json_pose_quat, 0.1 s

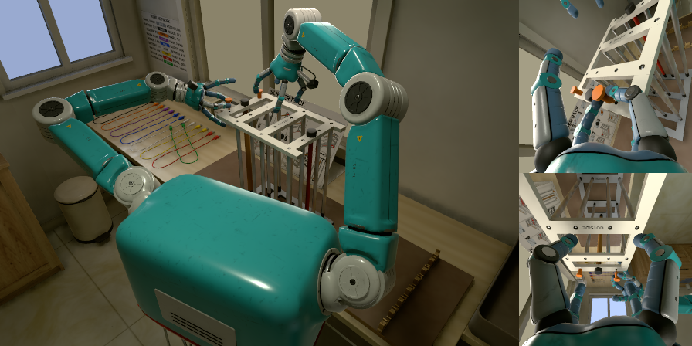R 429 92 509, 12 36 -92, -47 84 27, 100, tips 0 -57 123, 57 0 123, 0 57 123, -56 0 123. L 440 267 440, 44 -86 -27, -89 -46 1, 9, tips 0 10 123, 76 0 122, 0 -13 122, -75 0 122. Base. Camera -402 -321 946, 69 40 -61, 48 -88 -3
{"right": {"position": [0.429, 0.092, 0.509], "rotation": [0.102, -0.231, 0.953, 0.166], "gripper": 0.100, "thumb": [0.000, -0.057, 0.123], "index": [0.057, 0.000, 0.123], "middle": [0.000, 0.057, 0.123], "ring": [-0.056, 0.000, 0.123]}, "left": {"position": [0.440, 0.267, 0.440], "rotation": [0.317, 0.683, -0.413, 0.513], "gripper": 0.009, "thumb": [0.000, 0.010, 0.123], "index": [0.076, 0.000, 0.122], "middle": [0.000, -0.013, 0.122], "ring": [-0.075, 0.000, 0.122]}, "base": [0.000, 0.000, 0.000]}

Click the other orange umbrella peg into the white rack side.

{"right": {"middle": [0.000, 0.056, 0.123], "ring": [-0.057, 0.000, 0.123]}, "left": {"position": [0.440, 0.267, 0.436], "gripper": 0.000, "thumb": [0.000, 0.002, 0.118], "middle": [0.000, -0.001, 0.116], "ring": [-0.076, 0.000, 0.121]}}
